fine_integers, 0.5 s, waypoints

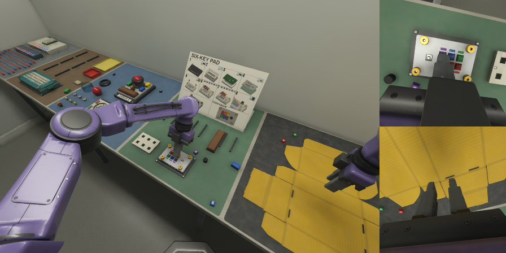R 333 -440 153, 0 0 -100, -77 64 0, 24. L 487 64 61, -36 21 -91, 50 86 0, 0. Base. Camera 129 1 639, 66 1 -75, 2 -100 0
33318,-43999,15282,-13266,28443,17,2413,48717,6423,6063,-7060,-26255,-1580,0,0,0,0

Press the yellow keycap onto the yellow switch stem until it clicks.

33349,-43961,15256,-13267,28444,16,2412,48716,6422,4030,-7042,-26193,-1578,44,-8,0,3
